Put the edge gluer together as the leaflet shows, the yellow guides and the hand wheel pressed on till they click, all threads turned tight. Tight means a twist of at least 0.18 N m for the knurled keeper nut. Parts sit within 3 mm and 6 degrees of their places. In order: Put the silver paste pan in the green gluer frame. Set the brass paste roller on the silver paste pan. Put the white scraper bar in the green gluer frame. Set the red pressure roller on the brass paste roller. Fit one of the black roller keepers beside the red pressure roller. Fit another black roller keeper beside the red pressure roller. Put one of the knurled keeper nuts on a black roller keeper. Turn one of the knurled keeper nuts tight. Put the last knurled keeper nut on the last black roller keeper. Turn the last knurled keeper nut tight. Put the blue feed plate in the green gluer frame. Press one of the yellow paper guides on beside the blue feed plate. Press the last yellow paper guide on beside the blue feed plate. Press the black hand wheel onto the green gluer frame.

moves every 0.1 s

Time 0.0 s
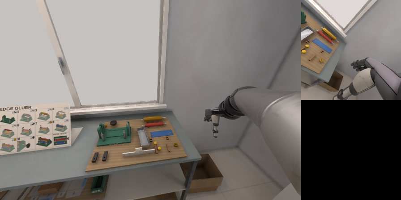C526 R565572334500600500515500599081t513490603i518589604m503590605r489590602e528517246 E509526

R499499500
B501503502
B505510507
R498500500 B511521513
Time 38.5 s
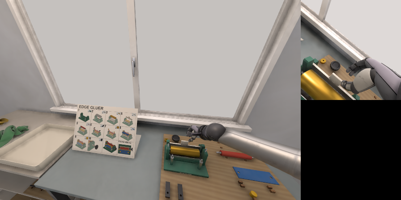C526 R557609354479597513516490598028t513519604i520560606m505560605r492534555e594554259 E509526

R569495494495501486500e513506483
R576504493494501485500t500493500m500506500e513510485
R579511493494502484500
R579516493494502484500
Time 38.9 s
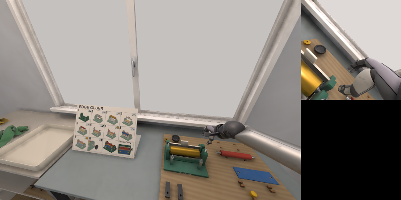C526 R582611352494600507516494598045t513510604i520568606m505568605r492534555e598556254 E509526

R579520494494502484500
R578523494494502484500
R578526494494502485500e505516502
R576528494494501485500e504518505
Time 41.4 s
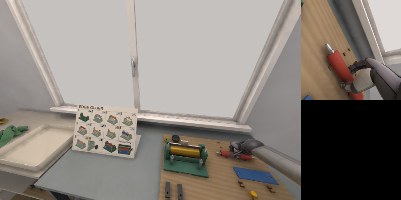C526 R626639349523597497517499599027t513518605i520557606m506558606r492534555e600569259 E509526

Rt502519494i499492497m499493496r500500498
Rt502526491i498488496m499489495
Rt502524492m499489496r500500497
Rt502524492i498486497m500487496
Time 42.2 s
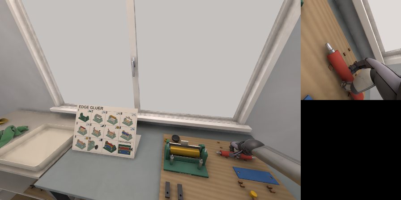C526 R626639349523597496517499599024t513520604i520556606m506557605r492534550e600569259 E509526

hold
Rr500501498
hold
hold
R499498500
Rr500501499
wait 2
R499485499
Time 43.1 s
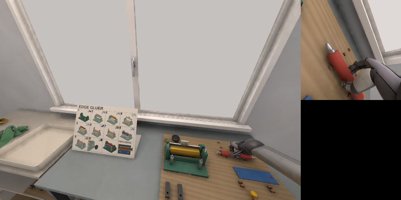C526 R626639349523597496517500599024t513520604i520556606m505557605r492536547e600569259 E509526

R497470499
R487452498502500499500e504484484
R474441498505500499500
R455439497509500498500
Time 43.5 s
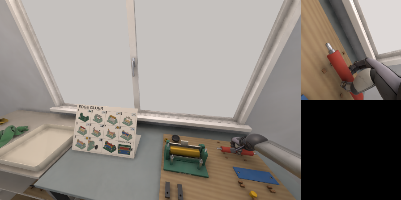C526 R623627349524597498517498599024t513520604i520556606m505557605r492536547e600565255 E509526

R438442496513500498500
R425449495516500498500e502480477
R418456495517500498500e500484483
R414464496518500498500e497487493
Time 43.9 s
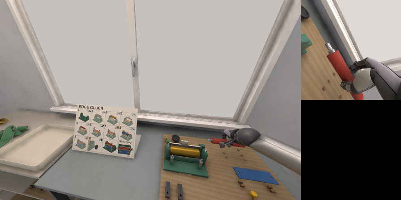C526 R602611349526596513517482597024t513520604i520556606m505557605r492536547e601558248 E509526

R411470496519500497500e493487504
R409478496519500497500
R407485496520500497500
R409497496519499497500
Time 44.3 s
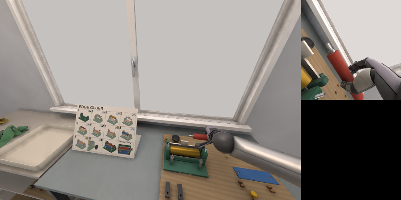C526 R574603348530590532516462591024t513520604i520556605m505557605r492536547e598553251 E509526

R413509496519499498500
R432522496515499499500
R453529497510500500500
R475524498505500500500
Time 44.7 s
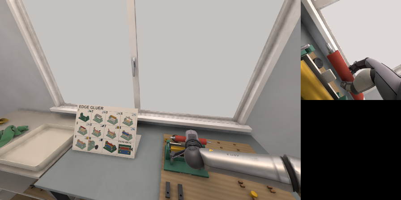C526 R551608347532582547514447583024t513520604i520556605m505557605r492536547e589551265 E509526

hold
hold
hold
hold
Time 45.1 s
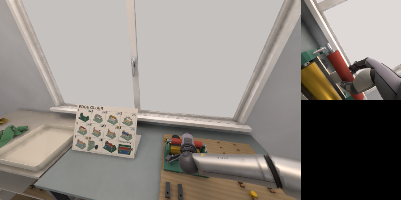C526 R548611347532581549514445582024t513520604i520556605m505557605r492536547e586553268 E509526

hold
hold
R499506500
R499512500500500499500
R499517500
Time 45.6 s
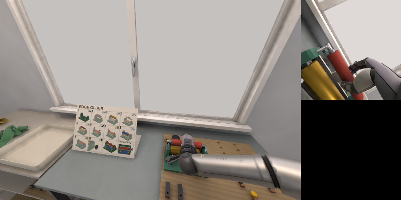C526 R549614348532581549514445582024t513520604i520556605m505557605r492536547e586553269 E509526

R499516500
R499515500
R499514499
hold
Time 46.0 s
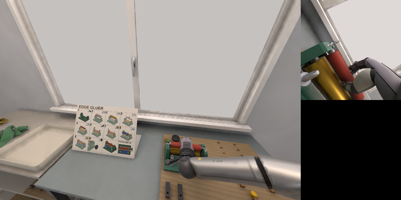C526 R549619348532581549514445582024t513520604i520556605m505557605r492536547e585556271 E509526

hold
hold
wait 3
E498502
E486519
